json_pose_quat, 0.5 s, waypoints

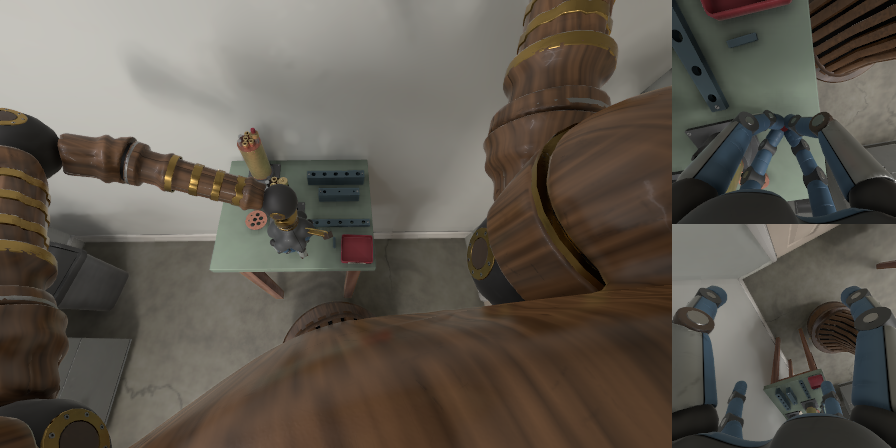R 108 -752 427, 0 0 -100, 0 100 0, 195, tips 0 -110 179, 109 0 179, 0 109 179, -109 0 179. L 408 -15 47, -1 0 -100, -98 -18 1, 6, tips 0 12 179, 12 0 178, 0 -14 179, -14 0 179. Base. Camera 93 -27 828, 39 -16 -91, -37 -93 0
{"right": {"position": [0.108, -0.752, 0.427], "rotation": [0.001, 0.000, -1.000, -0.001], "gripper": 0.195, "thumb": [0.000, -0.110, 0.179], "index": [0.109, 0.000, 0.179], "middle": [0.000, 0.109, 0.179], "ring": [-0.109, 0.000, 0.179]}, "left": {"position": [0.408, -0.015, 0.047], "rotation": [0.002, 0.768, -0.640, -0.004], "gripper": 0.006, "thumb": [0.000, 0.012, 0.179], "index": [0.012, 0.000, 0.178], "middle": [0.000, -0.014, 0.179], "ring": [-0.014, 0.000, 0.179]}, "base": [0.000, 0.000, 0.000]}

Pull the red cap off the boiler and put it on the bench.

{"right": {"position": [0.108, -0.751, 0.427], "rotation": [0.000, 0.000, -1.000, -0.001]}, "left": {"position": [0.408, -0.015, 0.017], "rotation": [0.002, 0.763, -0.646, 0.000], "gripper": 0.000, "thumb": [0.000, -0.012, 0.163], "index": [-0.018, -0.002, 0.156], "middle": [-0.004, 0.021, 0.153], "ring": [0.020, 0.002, 0.155]}}
